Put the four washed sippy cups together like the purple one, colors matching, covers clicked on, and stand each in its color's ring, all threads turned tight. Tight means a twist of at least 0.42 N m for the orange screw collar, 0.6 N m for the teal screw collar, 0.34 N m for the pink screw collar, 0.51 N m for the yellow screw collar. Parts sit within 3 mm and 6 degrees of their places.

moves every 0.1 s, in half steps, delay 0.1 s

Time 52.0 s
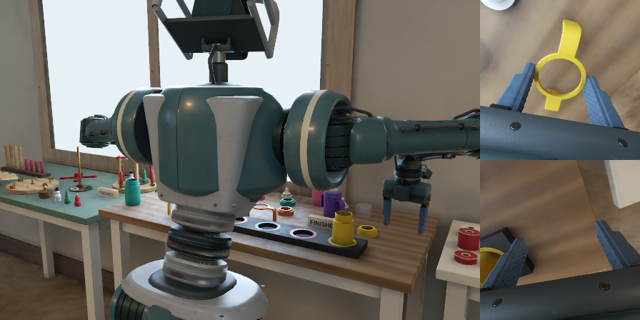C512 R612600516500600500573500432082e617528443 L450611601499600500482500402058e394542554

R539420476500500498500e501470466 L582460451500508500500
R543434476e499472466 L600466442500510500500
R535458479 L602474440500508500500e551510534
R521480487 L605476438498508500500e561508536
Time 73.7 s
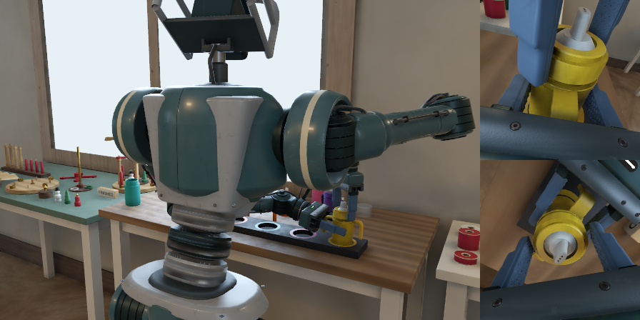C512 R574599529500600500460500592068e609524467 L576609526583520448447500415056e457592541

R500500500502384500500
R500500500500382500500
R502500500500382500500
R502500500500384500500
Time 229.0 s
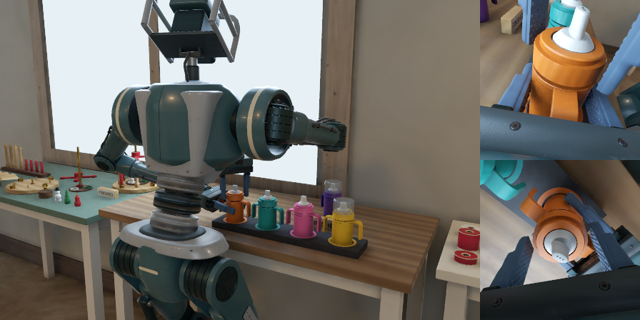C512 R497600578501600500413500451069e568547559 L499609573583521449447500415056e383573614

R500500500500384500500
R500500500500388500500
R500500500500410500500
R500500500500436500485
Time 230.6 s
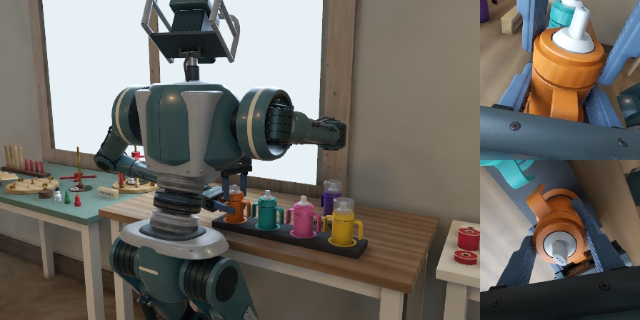C512 R497600577501600499410500456059e568547559 L499609573583521449447500415056e383573614

R500500502502604500500
R500500502502606500500e500514496
R500500502502606500500
R500500502502606500500
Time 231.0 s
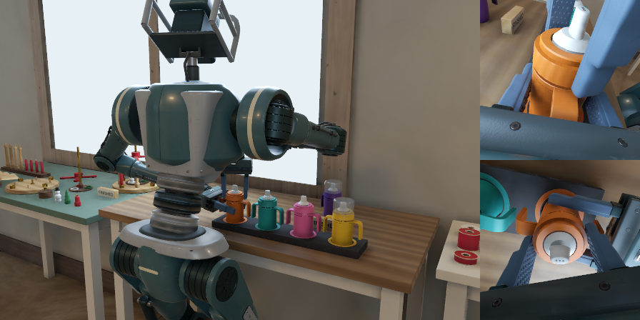C512 R497600577501600500403501524059e568550558 L499609573583521449447500415056e383573614

R500500502502606500500
R500500502502602500500
R500500502502584500500
R500500502502560500500
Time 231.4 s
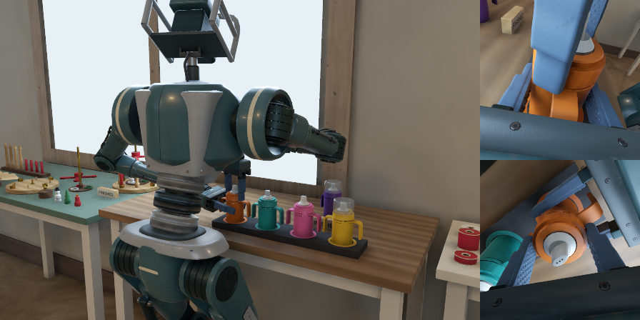C512 R497600577501600500452501588059e567556557 L499609573583521448447500415056e384573614

R500500504502534500500
hold
R498500502
hold
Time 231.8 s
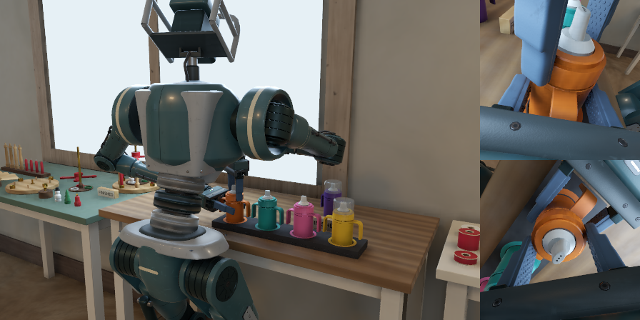C512 R497600577501600500464501593058e567557557 L499609573583521448446500416056e384573615

R498500502500502502492
hold
hold
R498500500502506502500
R498500500502510502500
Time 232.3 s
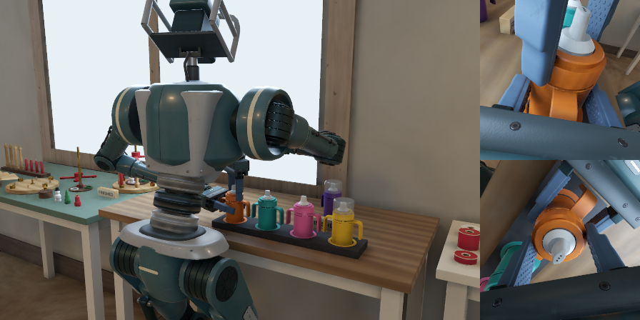C512 R497600577501600500465501594058e567557557 L499609573582521447446500416056e384573615

R498500502502512502500
R498500502502510502500
R498500502500508502500
hold
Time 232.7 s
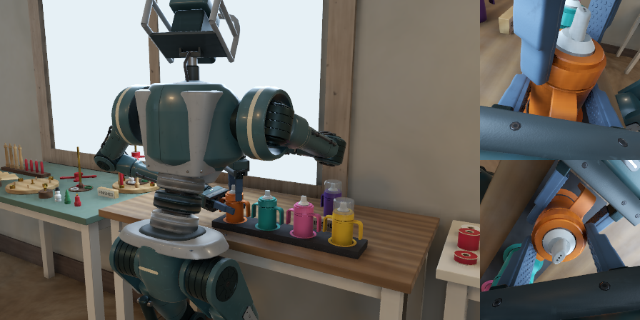C512 R497600577501600500470501595058e567557557 L499609573582521447446500416056e384573615

R498500502502504500504
hold
hold
hold
R498500502500506502500
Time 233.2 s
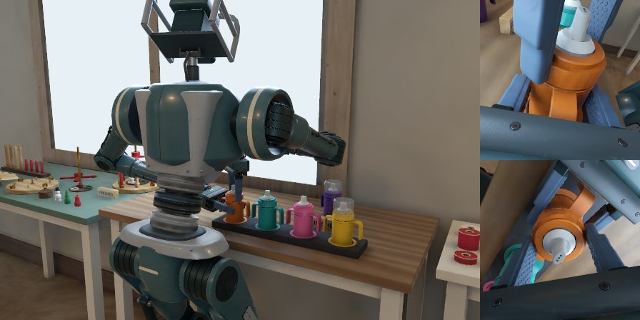C512 R497600577501600500471500596057e567557557 L499609573583521448446500416056e384573615

R498500502500510502500
R498500502502512502500
R498500502502512500500
hold
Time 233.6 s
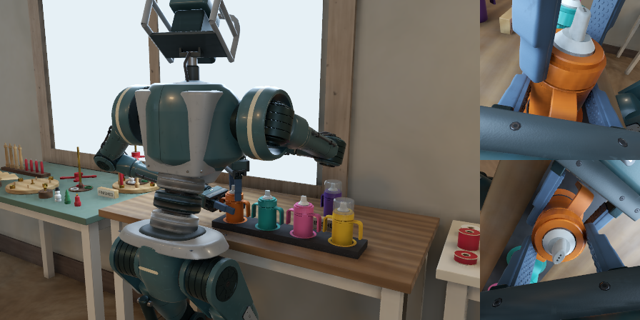C512 R497600577501600500476501597057e567558557 L499609573582521447446500416056e384573615

R498500502500506502500
hold
hold
R498500502502504502513 L502500500500494500526
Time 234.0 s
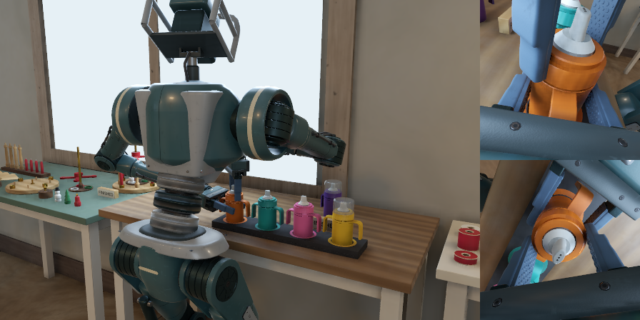C512 R497600577501600499477501597057e567558556 L499609573582521447446500416056e384573615

hold
hold
R500500500500502500500
hold
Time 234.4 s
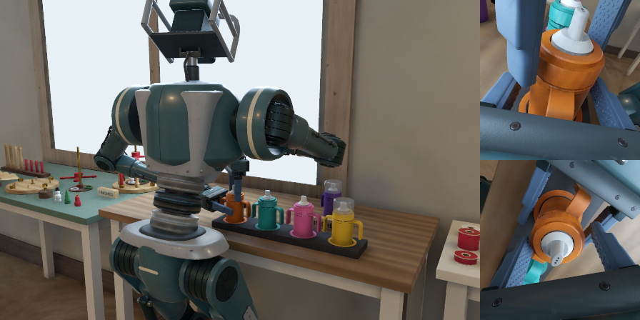C512 R497600578500600500479500598070e567558556 L499609573583521449448500415082e383573614

hold
R500488500 L492500508
R500464498e503460514 L473496517
R500446498e505436520 L459492524
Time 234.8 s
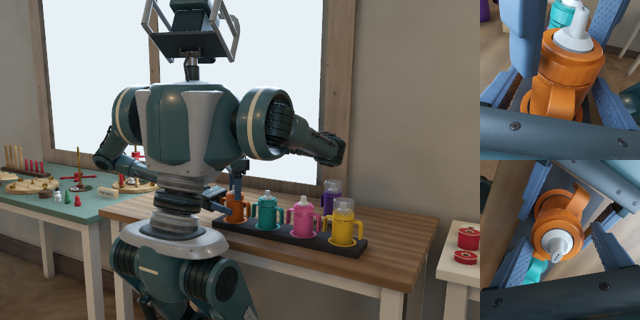C512 R497597578500600500479500598070e567554558 L496608575583521449448499415082e381572613

R500440498e505428518 L451488528
R498456500e504442512 L451482530
R498480500e500470506 L451476530
R500496500 L455470532502502502500
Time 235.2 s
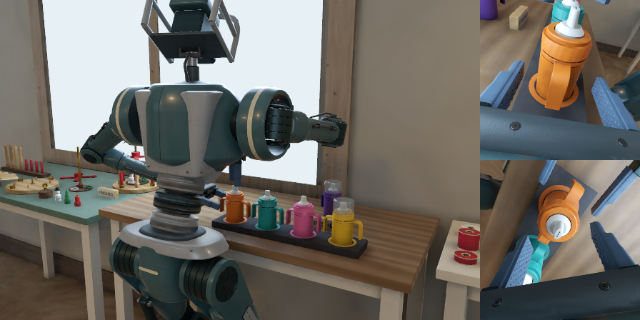C512 R496587578500600500479500598070e568543560 L486605581584521449448500415082e371563611

L462466539506502508500
L476478549511500520500
L496500562521500533500
L509514576526500543500
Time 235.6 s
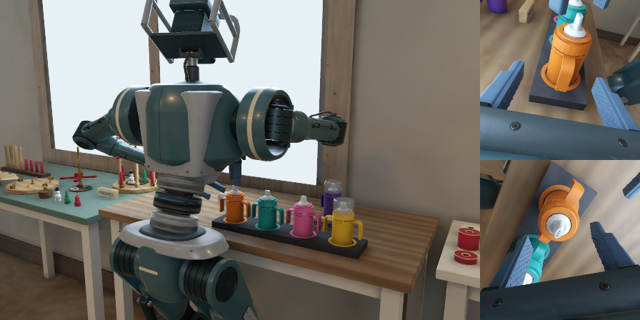C512 R496587577500600500479500598070e568543560 L480601592578538451447500415082e368551614

L515520587530500551500
L514522595534498555500
L512524605538498562500
L512524613539498566500
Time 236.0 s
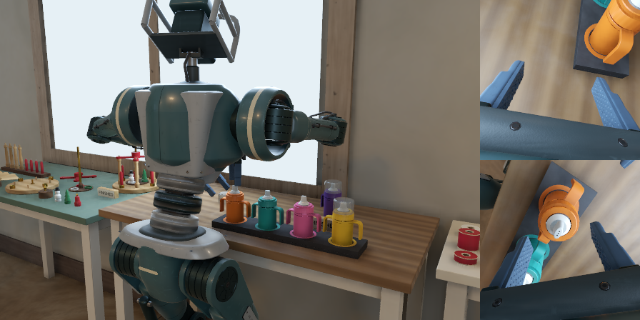C512 R496587577500600500479500598070e568543560 L483606613554577466446500416082e380550624

L512520613540496564500
L508516600536496557500
L505512584530498549500
L503508566524500539500
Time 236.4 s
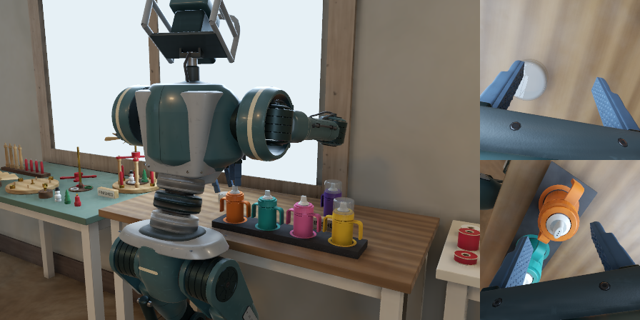C512 R497587578500600500479500598070e568543560 L485609635515598491448500415082e402549635

L502508544517500529500
L503506528511500518500
L502502512
L500500502502500502500
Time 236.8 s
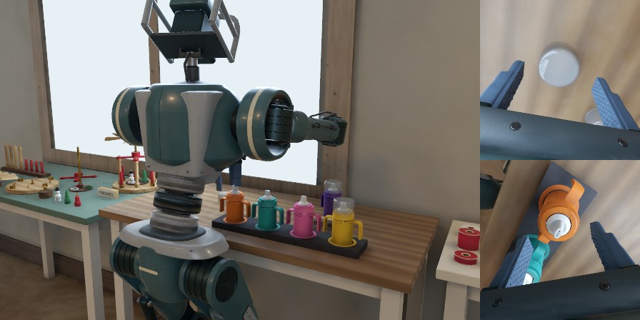C512 R497587578500600500479500598070e568543560 L486610642500600500448500415082e411548637

hold
hold
hold
L500504500
L500520500
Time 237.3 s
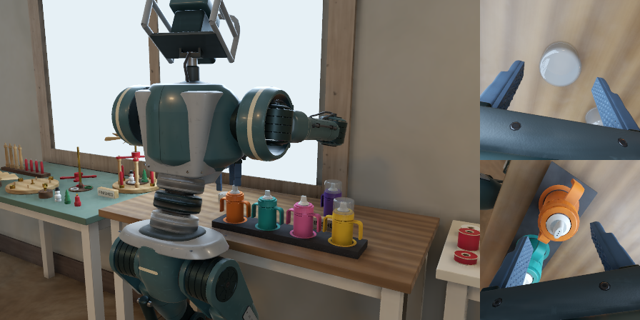C512 R497587578500600500479500598070e568543560 L486610642500600500448500415082e411548637

L498538500
L498544500498500500500
L500540500
L500526498
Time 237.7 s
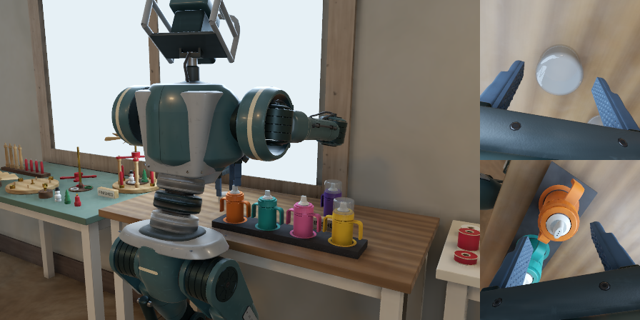C512 R497587578500600500479500598070e568543560 L485618642500600499448500415082e411552636

hold
hold
L498498500500500500467
hold
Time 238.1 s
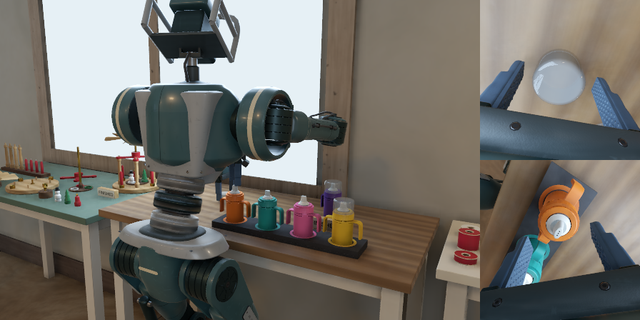C512 R497587578500600500479500598070e568543560 L485620642500600499448500415081e411552636

hold
hold
hold
hold
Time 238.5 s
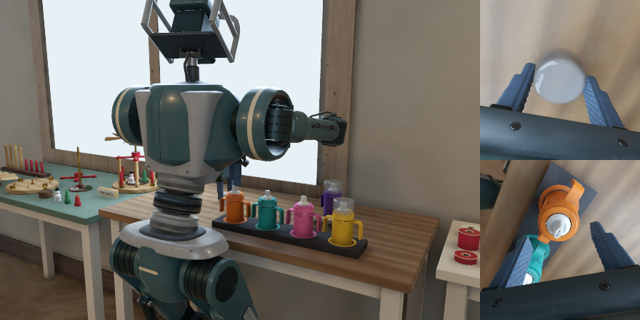C512 R497587578500600500479500598070e568543560 L485620642500600499448500415055e411552636

hold
hold
R522504505 L502480496
R546510510 L506456488500500500494
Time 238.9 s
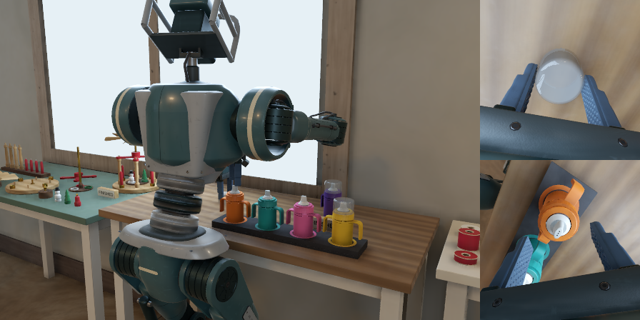C512 R498588578500600500479500598070e570543559 L485618642500600499448499415053e411552636

R573516515 L520440461
R595520520 L531434431
R607522522 L538440411e540478510
R611522522 L542448402
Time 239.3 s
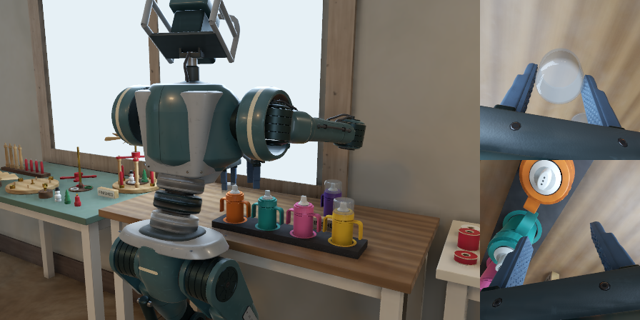C512 R518592582500600500479500598070e582544545 L491605629500600500448500415053e416547638

R609524522 L542454400
R609524524 L544458398
R609528524 L544458396
R601532522 L544456396
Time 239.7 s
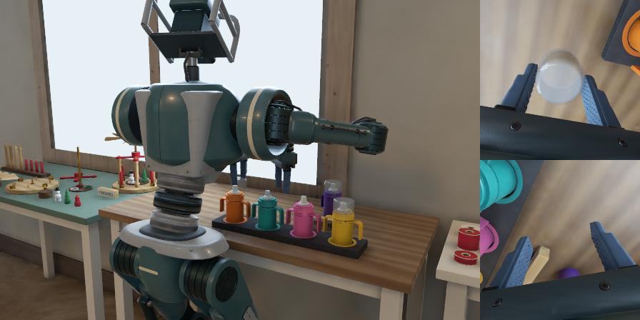C512 R542597586500600500479500598070e591544530 L501595606500600500448500415053e433545638

R575536515 L544458396498500500500
R550536510 L544458398
R522524505 L544458398e599470468
R506508502 L544458396e598452462
